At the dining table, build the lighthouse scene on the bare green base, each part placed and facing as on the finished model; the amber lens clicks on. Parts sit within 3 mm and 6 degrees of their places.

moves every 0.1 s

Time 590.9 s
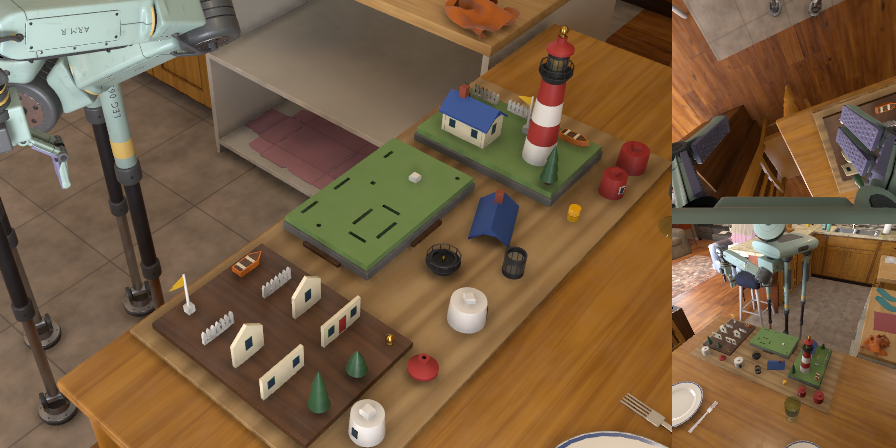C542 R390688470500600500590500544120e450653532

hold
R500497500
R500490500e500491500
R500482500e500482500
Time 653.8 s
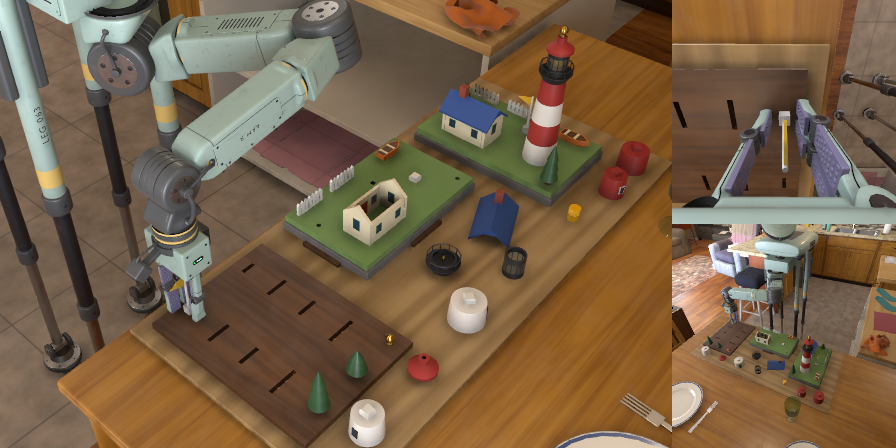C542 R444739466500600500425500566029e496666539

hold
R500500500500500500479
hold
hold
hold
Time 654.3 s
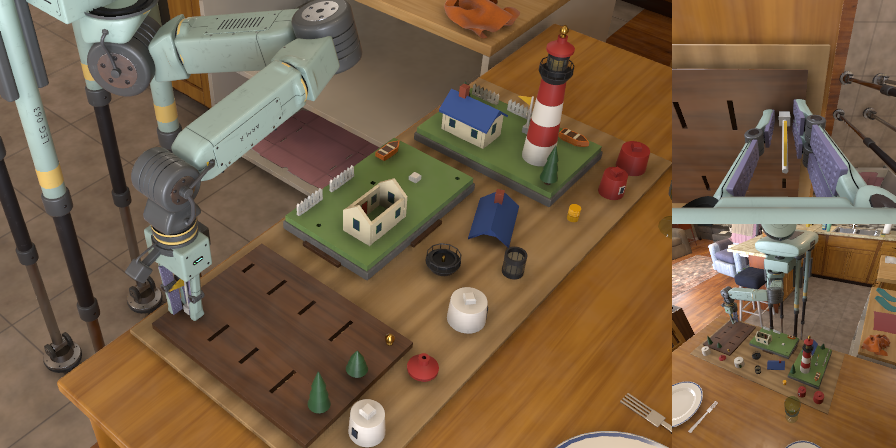C542 R444739466500600500425500566018e496666538

hold
hold
hold
hold
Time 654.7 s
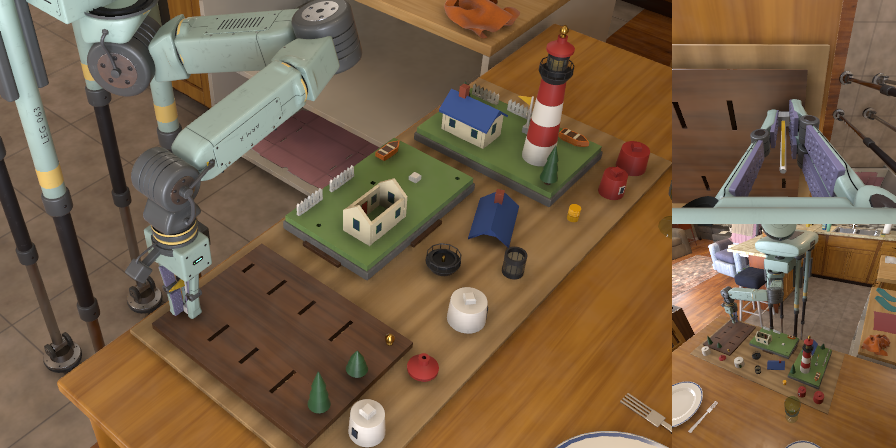C542 R444739466500600500425500566012e496666538

R500492500
R502484501
R510477509
R519476519
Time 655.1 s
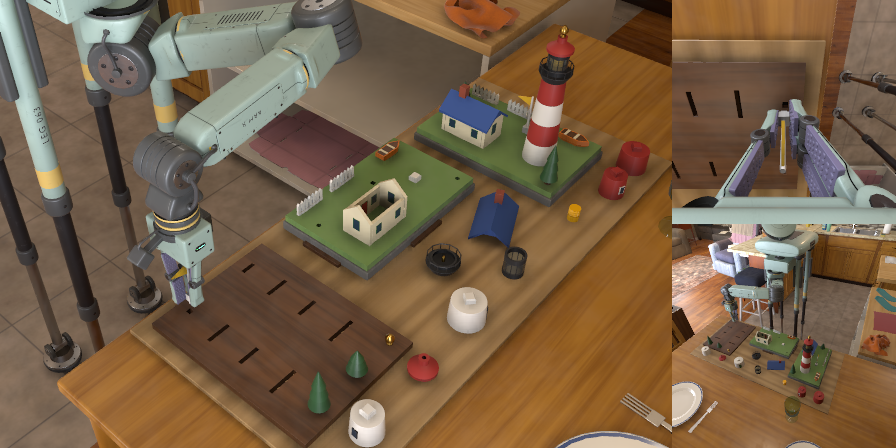C542 R446732468500600500425500566012e496664541

R531478532
R540484540
R546490545
R546495546
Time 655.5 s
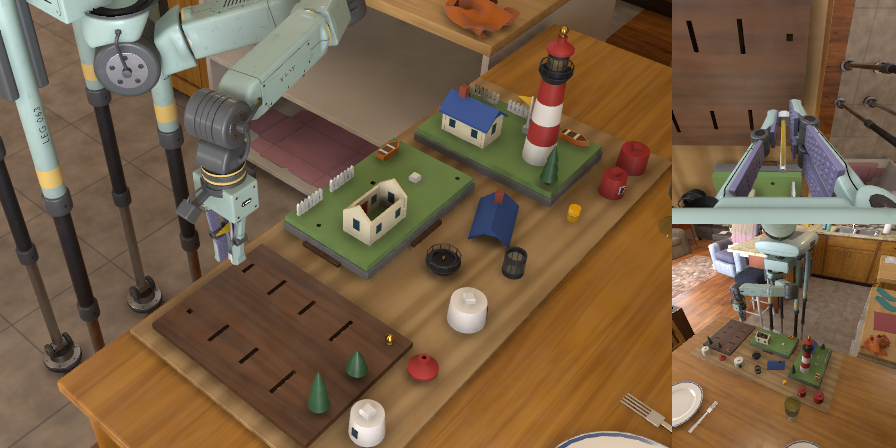C542 R463726485500600499425500566012e498662565

R545498546
R545498546
R547498547
R546498545
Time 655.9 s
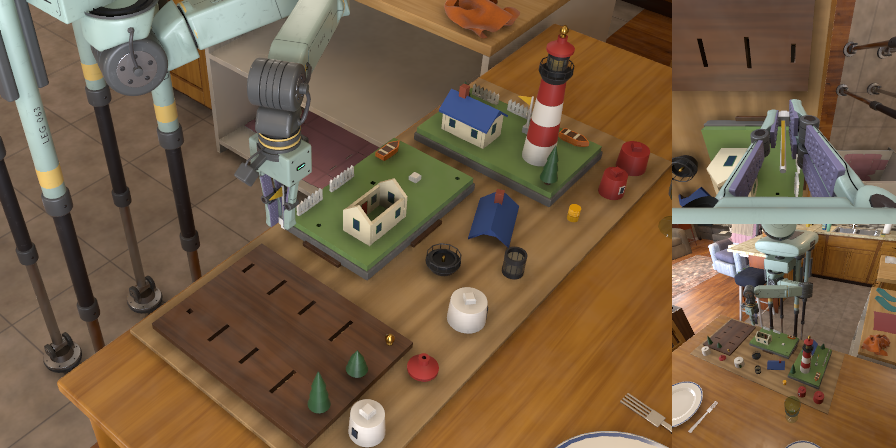C542 R481725504500600500425500566012e494666591

R547498545
R547498546
R546498547
R546500547
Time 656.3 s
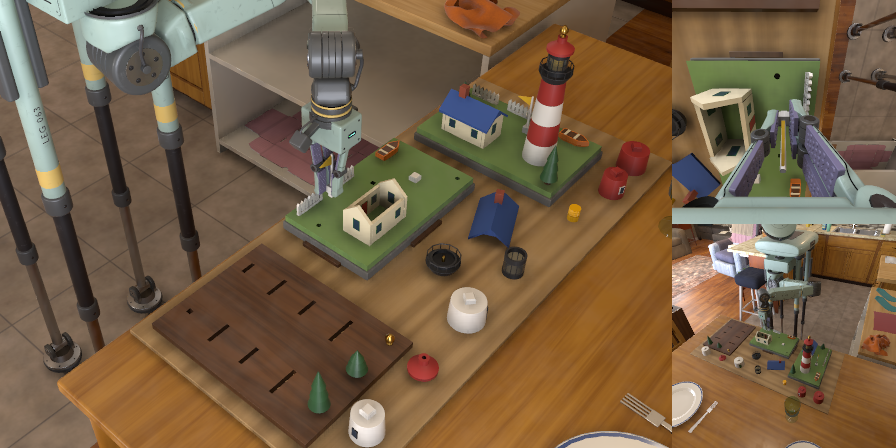C542 R500724523499600500425500566012e486670610

R545504544
R542509541
R531514530
R518516518
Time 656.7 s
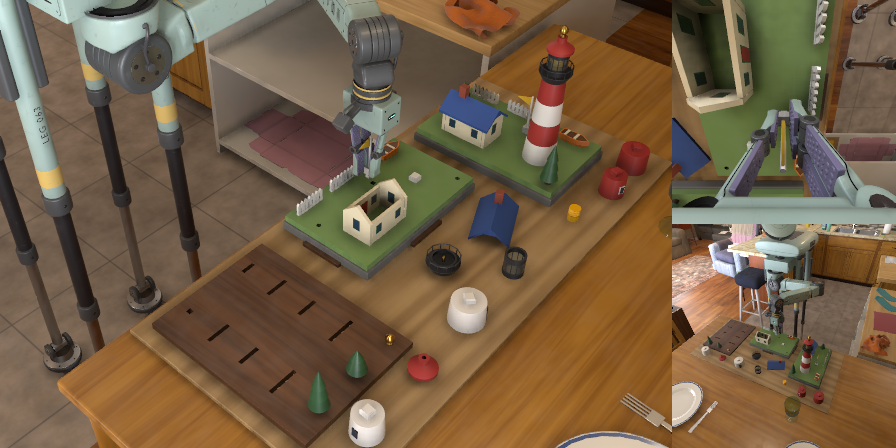C542 R515728537499600500425500566012e480675620

R508512507
hold
hold
hold
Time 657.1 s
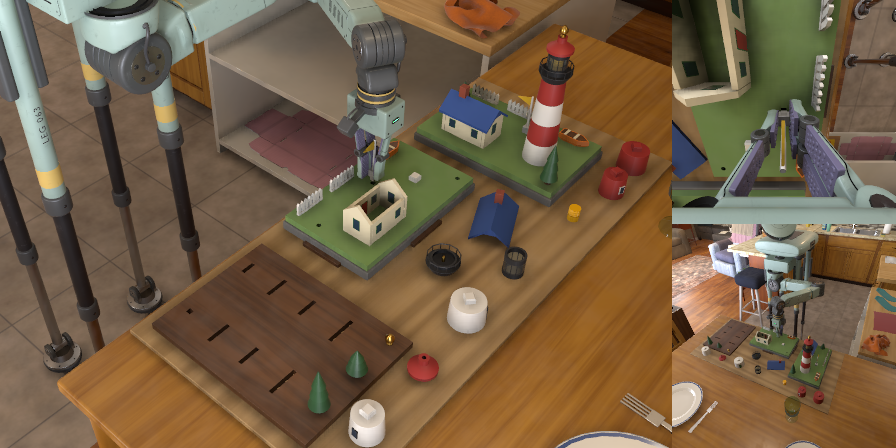C542 R516731538500600500425500566012e479676621

R500500500
hold
R500501500
R500503499
R499504499
R499505500
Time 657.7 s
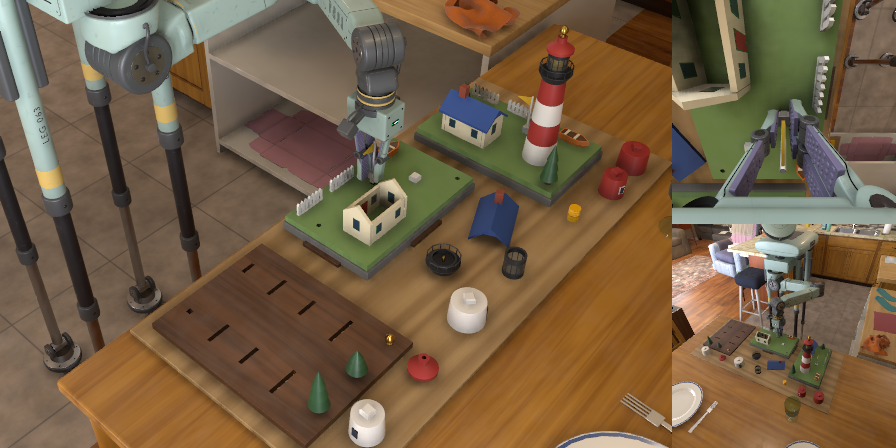C542 R516732538500600500425500566012e479676621

R500505500
R501505500
R500506500
R500506500
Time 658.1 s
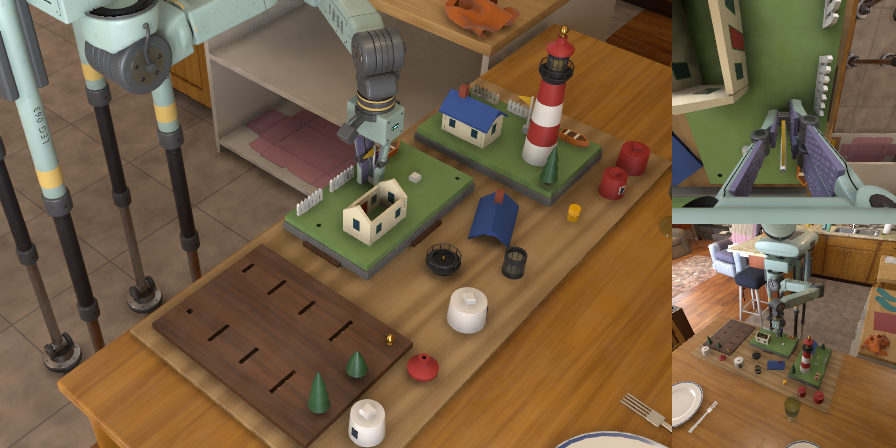C542 R516734538500600500425500566012e479677621

R500504500
hold
hold
R500500500499500500512
hold
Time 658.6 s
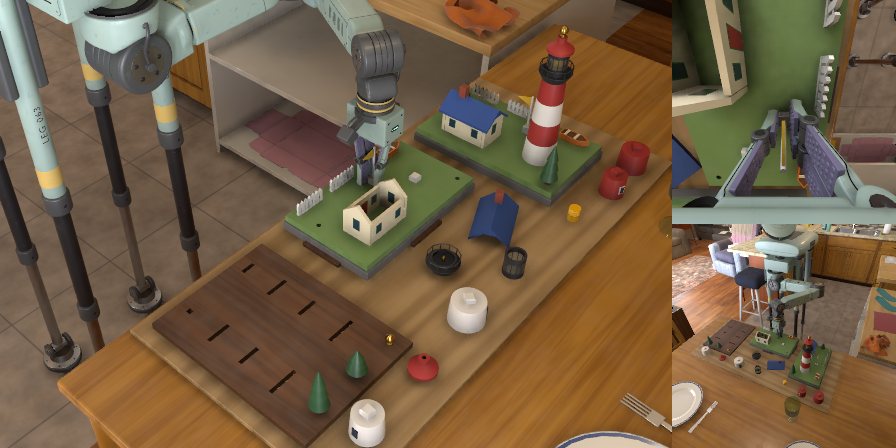C542 R516735538500600500425500566012e479678621

hold
hold
hold
hold
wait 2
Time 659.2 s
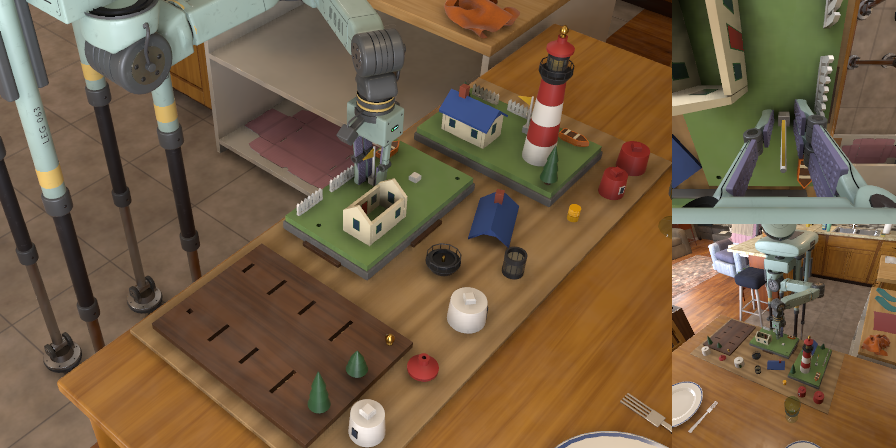C542 R516735538500600499425500566024e479678621

R500485500
R500467500e500489498
R500451500e499480497
R499447498
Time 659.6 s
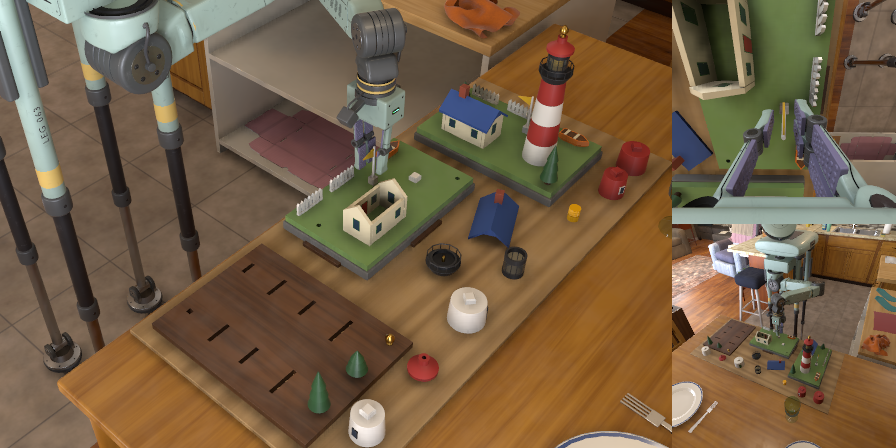C542 R516723538500600499425501566024e479674620

R498455486500502500500
R495467472500503500505
R492481455500505500500
R489489442500506500507
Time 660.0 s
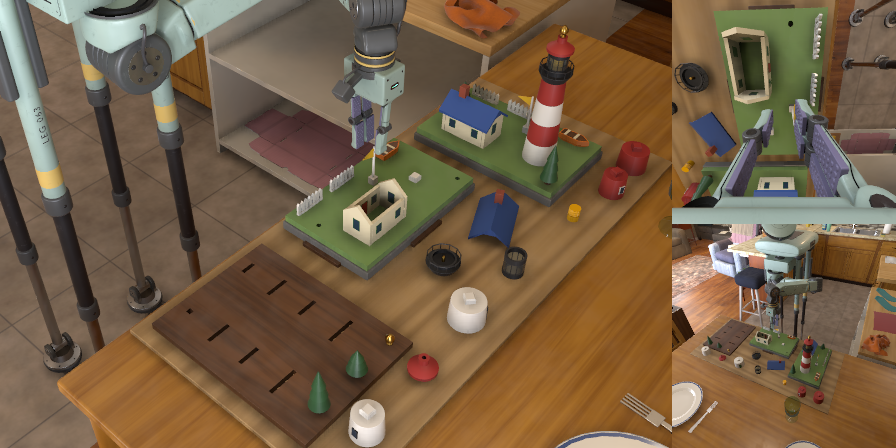C542 R514708528500600499428501569029e483665612

R488496435500506500500
R488500433500506500503
R488503435500506500500
R488503434500506500503
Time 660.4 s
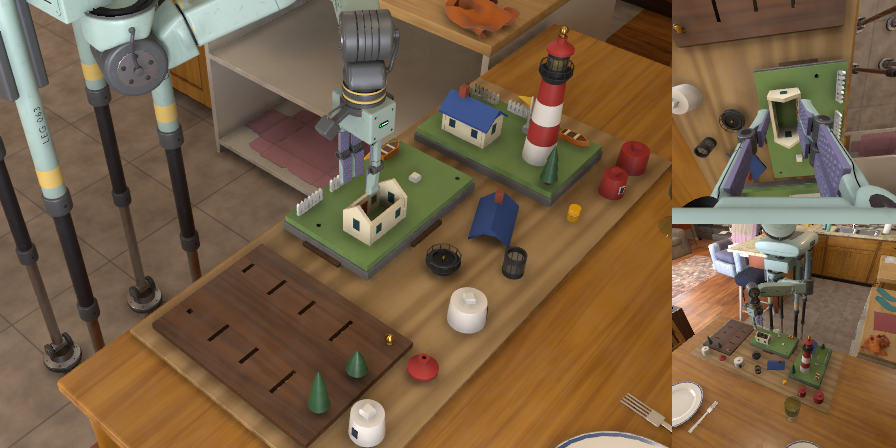C542 R509708501500600500434500575034e494662589

R488503435500506500500
R488503435499506500500
R488503434499506500500
R488503434499506499505
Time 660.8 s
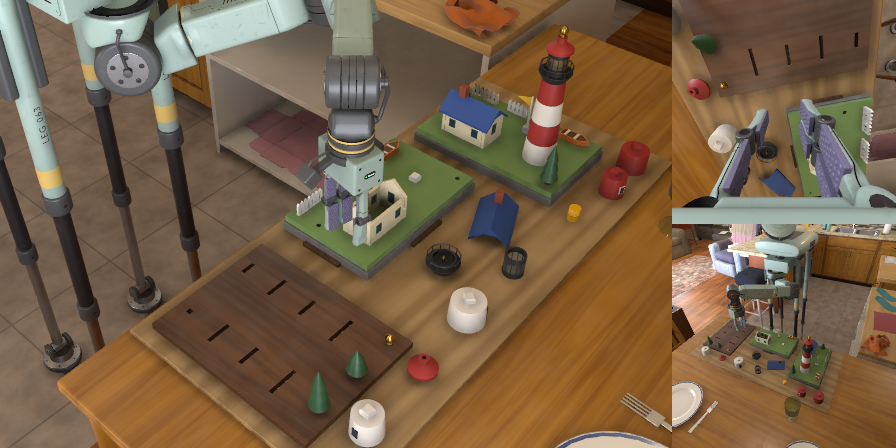C542 R504709474499600500441499580037e498661563

R489503435499506499500
R489503435499506499505
R488504435499506500500
R488505434499506500500
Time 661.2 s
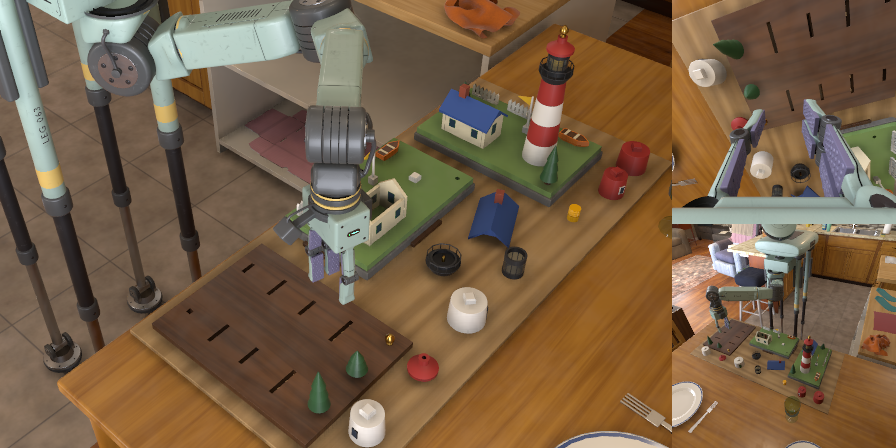C542 R499710448499600500448499585045e495662537

R489509436499506499500
R490514442499506499500
R493518458499505499500
R497519473499503499503
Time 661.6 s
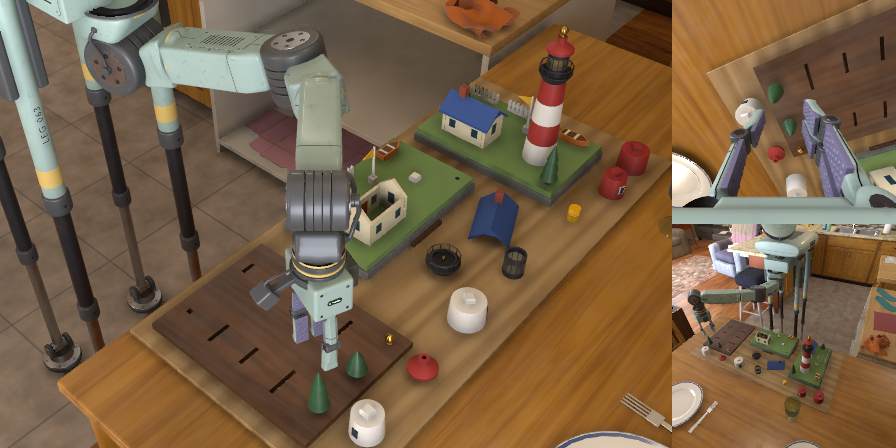C542 R494714424499600500455499589045e485666513

R501513489499501499503
hold
R501501500
hold
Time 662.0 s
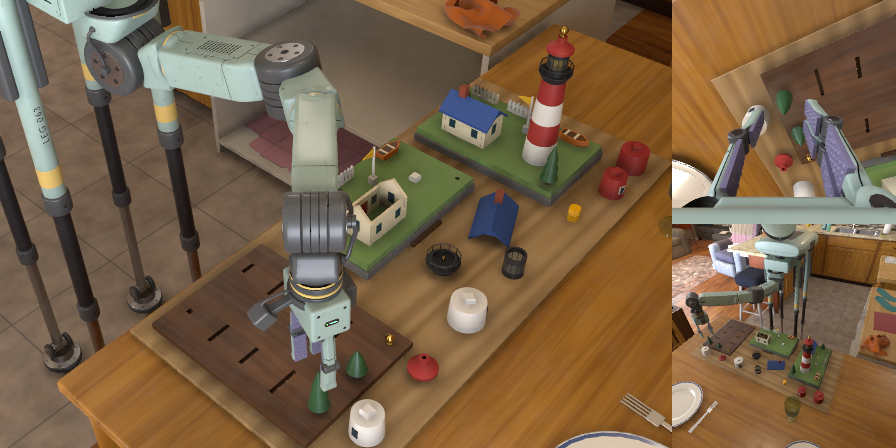C542 R494718422500600500456500590048e484668511

hold
hold
R500509500
R500518500
R500526500
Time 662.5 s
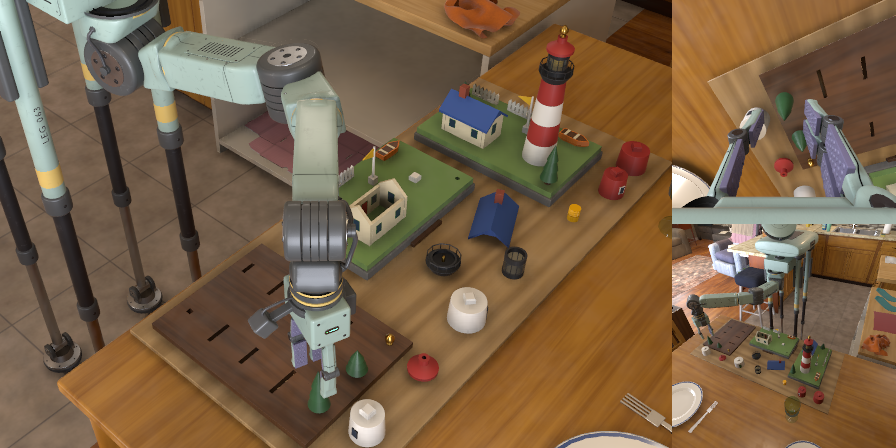C542 R494723422500600500455500590048e484670511

R500528501
R500528500
R500529500
R500525500
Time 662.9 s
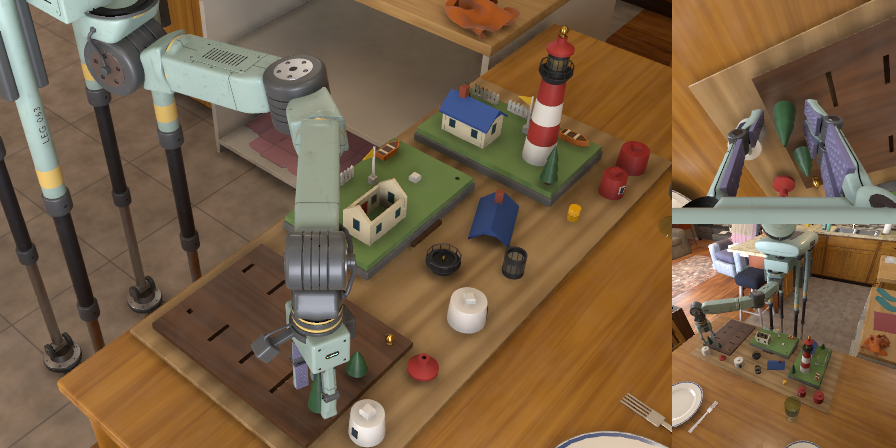C542 R494734422500600500456500590048e486675512

R500521501
R500512500500500500500
hold
hold
R500499500500500500477
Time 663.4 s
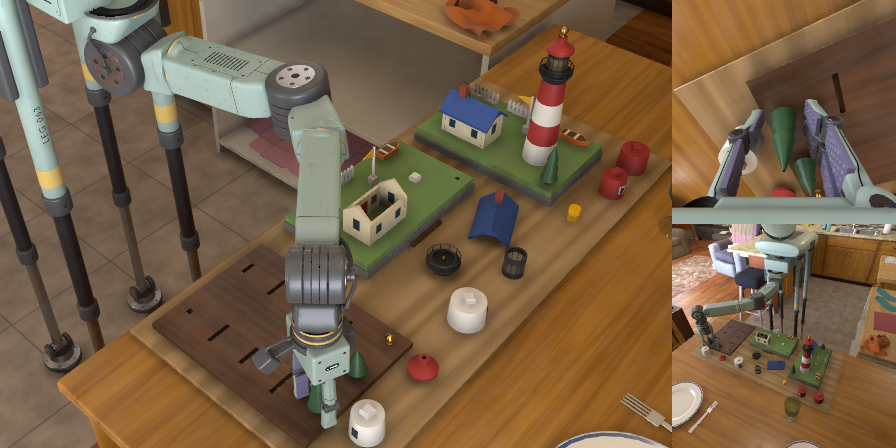C542 R494739422500600500456500590048e486678512

hold
hold
hold
hold
